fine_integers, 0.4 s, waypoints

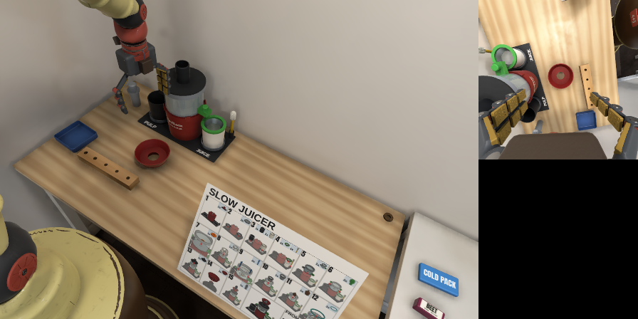R 586 110 269, 0 -1 -100, -94 34 0, 131. Base. Camera 8 -369 904, 61 17 -78, 37 -92 9
58571,10979,26878,17971,-25685,42,13058,0,0,0

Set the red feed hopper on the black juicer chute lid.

57537,11145,11334,17954,-25676,-20,13175,-4,-2,-2
